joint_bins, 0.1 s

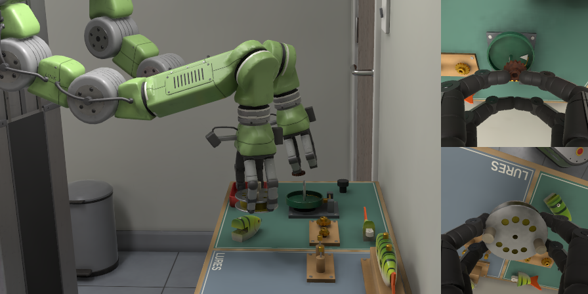R joints -10 5 51 51 51 -137 -62, 552 -111 897, 0 0 -100, -57 82 0, 58, tips 19 -37 146, 18 37 146, -18 39 146, -18 -37 146. L joints -8 -7 54 59 31 -113 -28, 570 153 876, 24 7 -97, -29 96 0, 9, tips 19 12 130, 18 -13 130, -18 -5 130, -18 6 129. Torso joints 739. Base. Camera 1024 -1315 1359, -40 88 -27, 92 40 -4

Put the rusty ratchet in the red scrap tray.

128 128 128 128 128 128 128 88 128 128 128 128 128 128 128 128 128 128 128 128 128 109 133 142 128 129 128 0 128 128 128 128 128 128 128 128 128 128 128 128 128 128 128 128
